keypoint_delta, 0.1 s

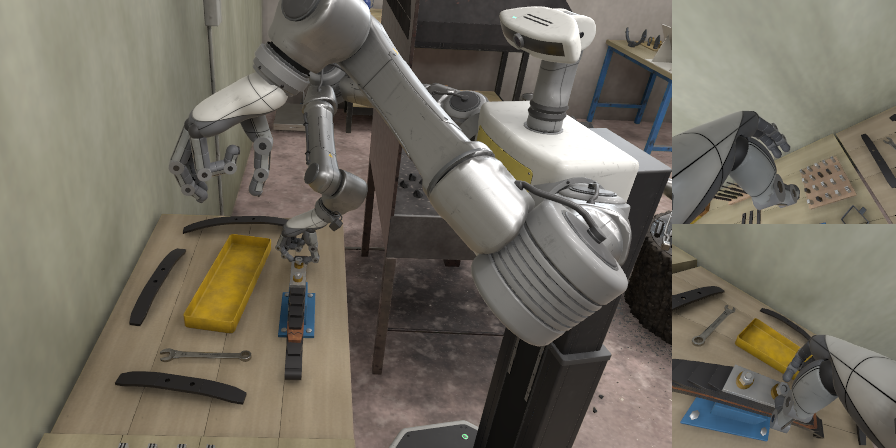R -53 788 1118, 1 100 -1, -98 1 21, 12, tips 16 31 122, 18 71 124, 7 47 79, -11 43 70. L -117 316 604, 0 100 0, 98 0 19, 49, tips 13 -18 134, 25 -83 135, 6 -83 135, -11 -44 71. Base. Camera 939, 3 52 86, 100 -5 0

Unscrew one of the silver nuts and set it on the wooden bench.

R503501498486500492508499515t500500500i500500500m500500500r500500501 L501500500499499501499499501t500500500i500500500m500500500r500500501 B500500500
